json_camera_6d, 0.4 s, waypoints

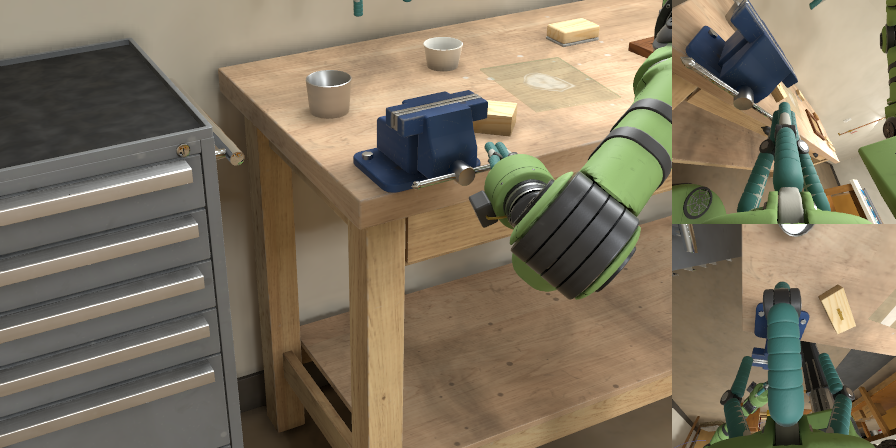R 52 -335 1471, 2 87 50, 33 -48 81, 102. L 216 -98 1301, -13 -49 86, 8 -87 -48, 2. Camera 1555, -2 -87 -50
{"right": {"position": [0.052, -0.335, 1.471], "rotation": [-0.942, -0.148, 0.300, 0.334, -0.478, 0.812], "gripper": 0.102}, "left": {"position": [0.216, -0.098, 1.301], "rotation": [-0.988, -0.007, -0.157, 0.083, -0.871, -0.485], "gripper": 0.002}}

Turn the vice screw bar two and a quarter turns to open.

{"right": {"position": [0.052, -0.335, 1.471], "rotation": [-0.942, -0.148, 0.300, 0.334, -0.478, 0.812], "gripper": 0.102}, "left": {"position": [0.219, -0.114, 1.353], "rotation": [-0.987, 0.144, -0.069, -0.090, -0.859, -0.504], "gripper": 0.000}}
